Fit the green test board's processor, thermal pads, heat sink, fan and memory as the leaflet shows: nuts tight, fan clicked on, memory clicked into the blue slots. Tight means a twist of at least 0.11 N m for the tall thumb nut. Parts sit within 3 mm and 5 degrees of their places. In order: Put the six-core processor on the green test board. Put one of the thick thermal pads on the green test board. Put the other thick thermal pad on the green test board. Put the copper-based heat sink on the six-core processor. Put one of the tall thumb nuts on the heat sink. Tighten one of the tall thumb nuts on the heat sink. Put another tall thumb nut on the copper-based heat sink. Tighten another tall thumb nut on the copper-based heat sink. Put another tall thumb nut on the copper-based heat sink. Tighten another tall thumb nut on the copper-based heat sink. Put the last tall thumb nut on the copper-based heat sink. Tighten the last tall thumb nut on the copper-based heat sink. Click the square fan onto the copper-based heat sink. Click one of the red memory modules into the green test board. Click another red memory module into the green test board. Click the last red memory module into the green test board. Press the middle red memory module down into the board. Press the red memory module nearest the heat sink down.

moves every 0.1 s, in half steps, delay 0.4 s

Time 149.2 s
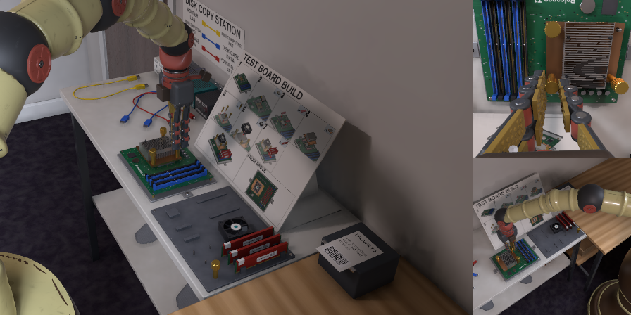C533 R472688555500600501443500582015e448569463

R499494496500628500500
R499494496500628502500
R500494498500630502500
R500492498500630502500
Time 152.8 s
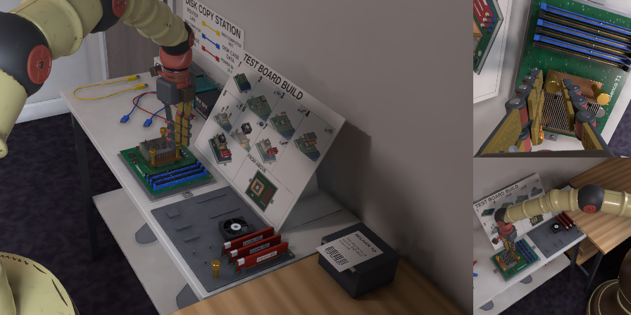C533 R472688555500600500443500418022e448569464

R499496496500370500500
R499496496500372500500
R500496498500372500500
R501494498500370502500
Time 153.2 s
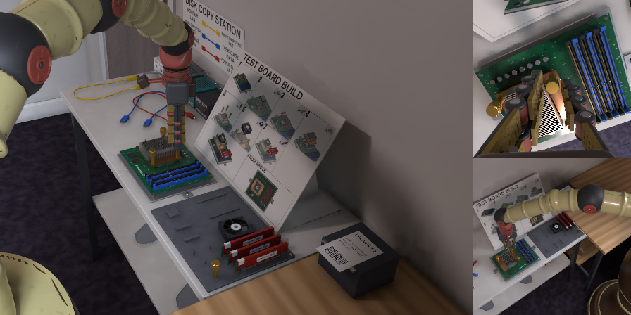C533 R472688555500600500529500404022e448569464

R501496496500370502500
R501496496502370500500
R499496496502370500500
R497494497502370500500
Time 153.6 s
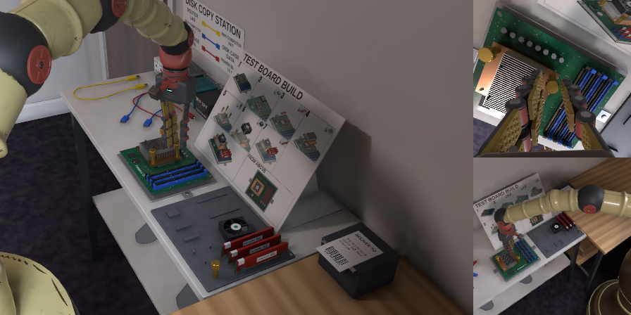C533 R472688555500600500593500463022e447569464

R499494496500370500500
R500494498500370500477
R500496498500370500500
R499496496502380500500
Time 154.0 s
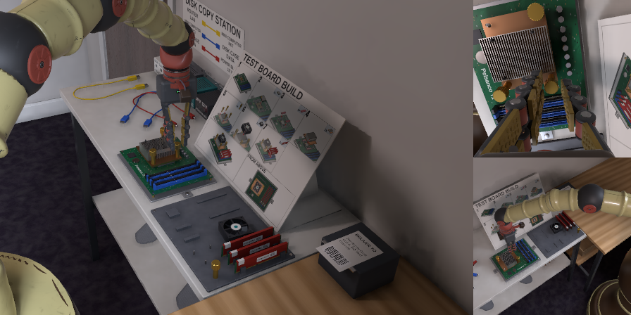C533 R472688555500600500587500550022e448569463

R499496496502420500500
hold
R499496496500494500500
hold
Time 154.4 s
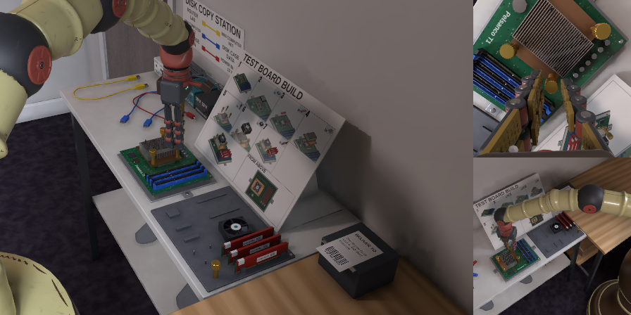C533 R472688555500600500515500599022e448569464

hold
hold
hold
R499496496500550500500
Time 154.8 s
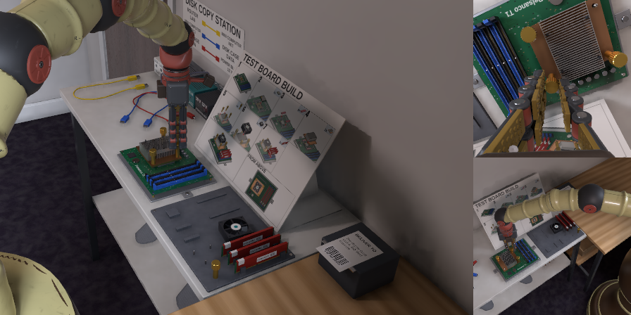C533 R472688555500600500480500598016e448569463

R499496496500600500500
R499496496500628500500
R499496496500628500500
R499496496500630500500
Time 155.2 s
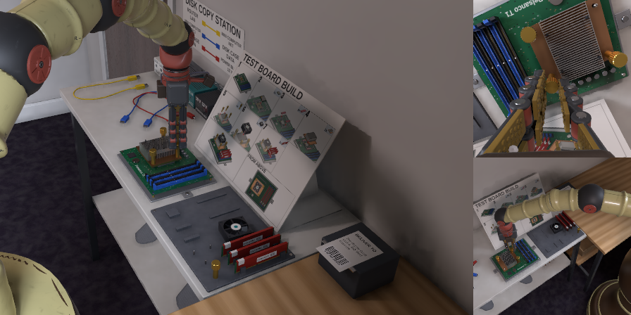C533 R472688555500600500482500598015e448569463

R500496498500630500500
R500496498500630500500
R500496498500630502500
R500496498500630502500
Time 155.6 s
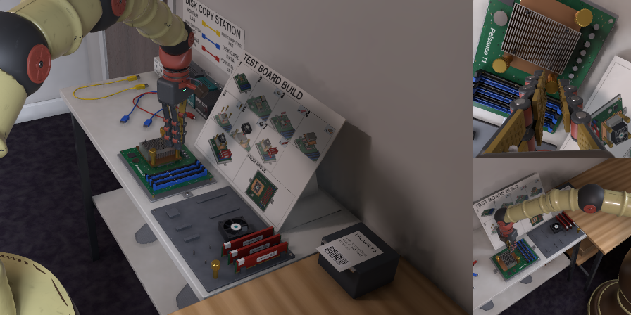C533 R472688555501600501562499578015e448569463

R500496498500630502500
R500496498500630500500
R500496498500630500500
R500496498502630500500
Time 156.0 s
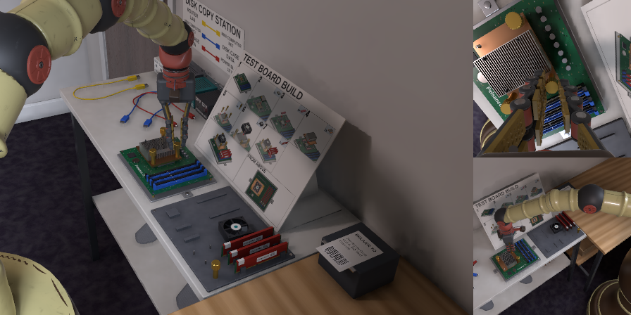C533 R472688555500600500600500499015e448569464

R500496498502630500500
R500496498502630500500
R500496498500630500500
R500496498500630500500
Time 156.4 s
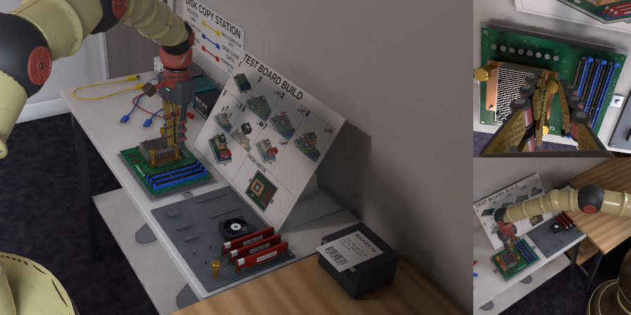C533 R472688554500600500562500422015e448569464

R500496498500628500500
R500496498502628500500
R500496498502630500500
R500496498500630500500
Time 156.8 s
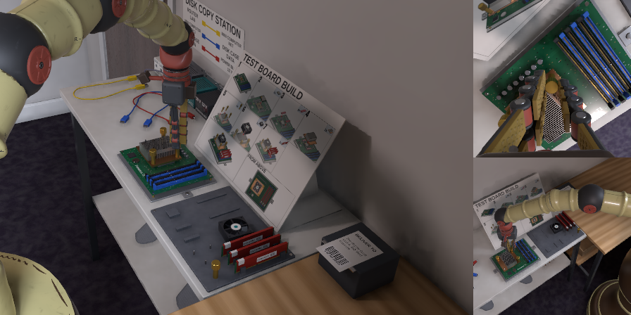C533 R472688554500600500477500403015e448569464

R501496498500622500510
R501496498500580500507
R501496498500534500500
hold
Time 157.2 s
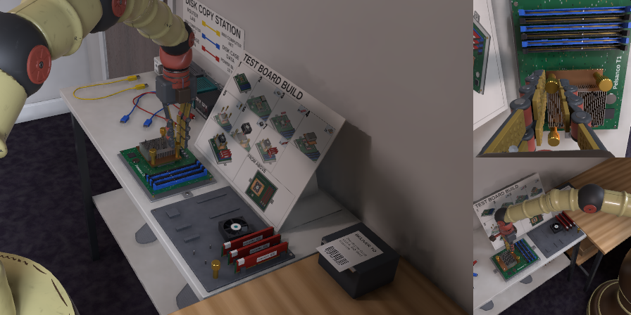C533 R472688555500600500410500457015e448569463

hold
hold
R499496496502492500500
R499496496502450500500
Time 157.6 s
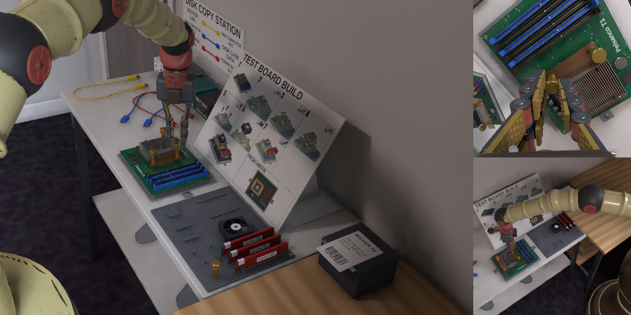C533 R472688555500600500400500503016e448569464

R499496496500404500500
R499496496500376498500
R499496496500370500500
R497496497500370500500
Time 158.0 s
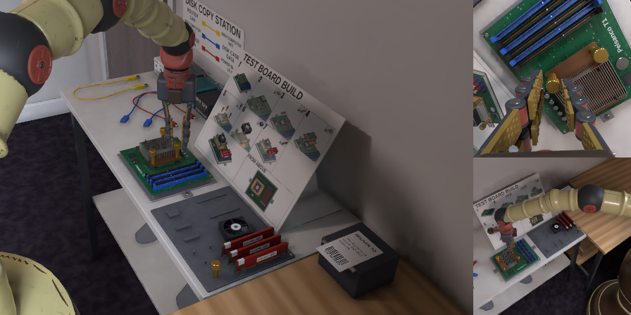C533 R472688555500600501400500498022e448569464

R499494496500370500500
R499494496502370500500
R499496496502370500500
R499496496500370500500
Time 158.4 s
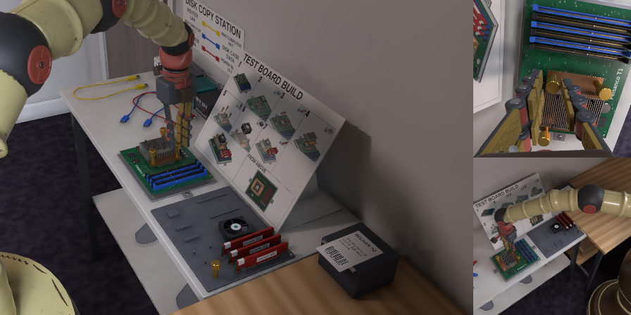C533 R472688555500600500435500424022e448569464

R499496496500370500500
R500496498500370500500
R501496496500372500500
R501494496500372500500
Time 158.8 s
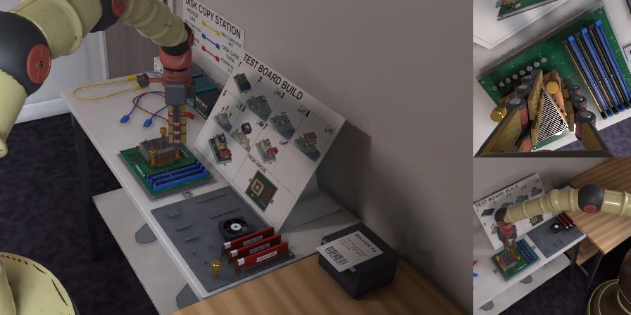C533 R472688555500600501518501402022e448569463

R499494496500370500500
R499496496500370500500
R500496498500370500500
R500496498502370500500
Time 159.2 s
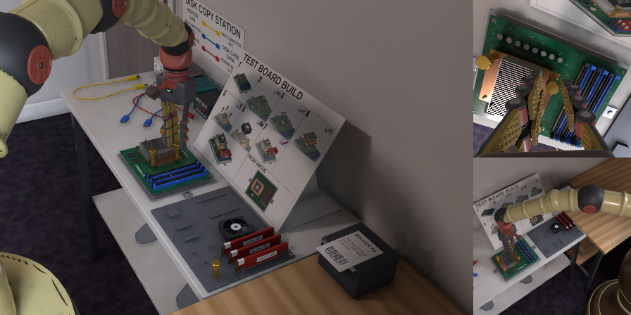C533 R472688555500600500588500453022e448569464

R499496496502370500500
R499496496502370500500
R499496496500370500500
R499496496500370500500
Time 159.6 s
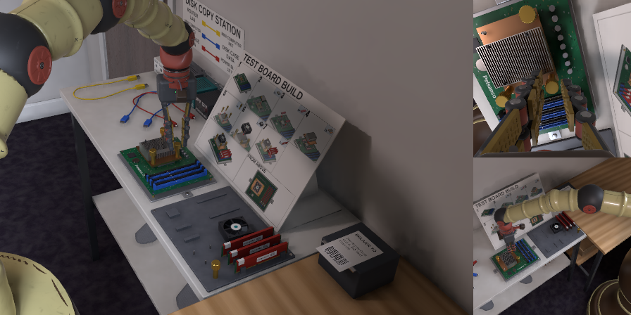C533 R472688555500600500592500540022e448569464

R499496496500372500477
R499494496502372500500
R500494498502378500500
R499496496500420500500
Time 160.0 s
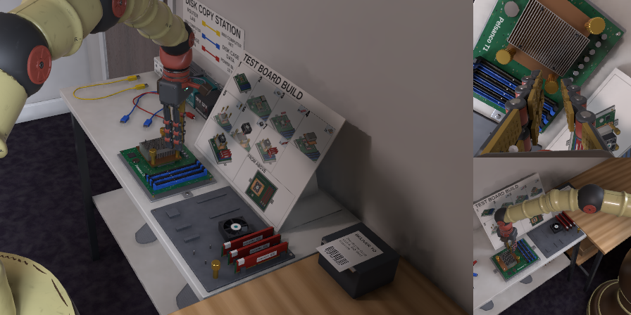C533 R472688555500600500526500597022e448569464

R499496496500466500500
hold
hold
hold
